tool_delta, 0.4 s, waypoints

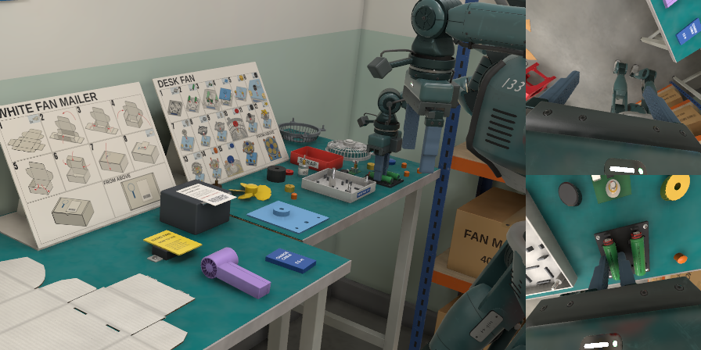R 374 657 1970, 1 100 0, 60 0 80, 17. L 267 335 1126, 0 100 0, -4 0 100, 110. Base. Camera 679, 3 33 94, 100 -8 0

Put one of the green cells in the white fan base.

R500500489500500500483 B500500500
